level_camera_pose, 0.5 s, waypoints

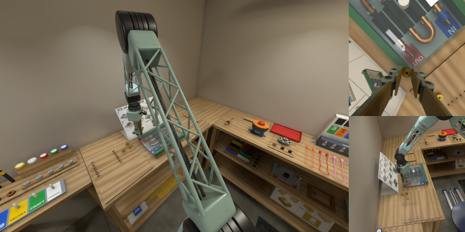R -295 669 782, 0 100 0, -12 0 -99, 26. Base. Camera 759, 0 53 85, 100 0 0
R426667446500600500488500401026 B500500500

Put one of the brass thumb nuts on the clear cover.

R426668446499600501429500429000
